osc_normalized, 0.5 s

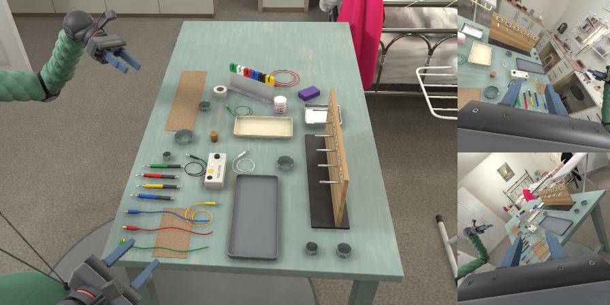R 580 -465 283, 65 73 -22, 61 -67 -41, 47. L 620 187 287, 59 -72 -35, -63 -69 36, 47. Base. Camera 639 -993 978, 16 73 -67, 97 -24 -4

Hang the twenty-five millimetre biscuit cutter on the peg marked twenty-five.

[0.129, 0.659, -0.053, 0.156, 0.340, 0.418, 0.15, 0.205, -0.062, -0.054, 0.377, 0.147, 0.391, 0.15, 0.000, 0.000, 0.000]
